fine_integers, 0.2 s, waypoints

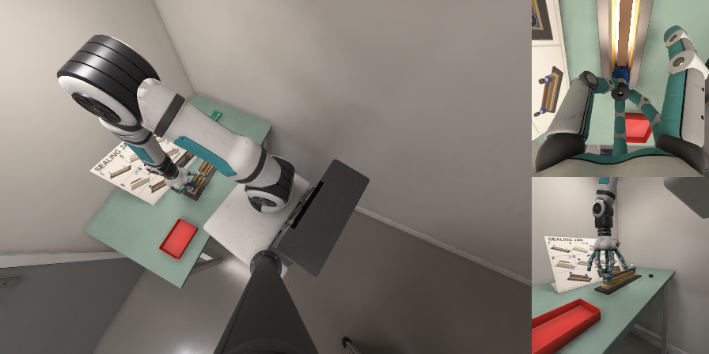R 453 143 96, 0 0 -100, -77 64 0, 23, tips 0 -19 145, 89 -29 145, 12 16 146, -12 15 146, -89 -29 145. Base. Camera -24 143 927, 21 -29 -93, -81 -59 0
45348,14316,9632,13299,-28411,20,2264,0,-1871,14507,8945,-2892,14473,1163,1554,14592,-1248,1543,14564,-8876,-2906,14462,0,0,0

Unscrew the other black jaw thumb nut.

45308,14313,9771,23303,-21050,9,821,0,-184,13500,8952,-2899,14466,-130,158,13493,-137,340,13659,-8883,-2912,14455,12,-6,0
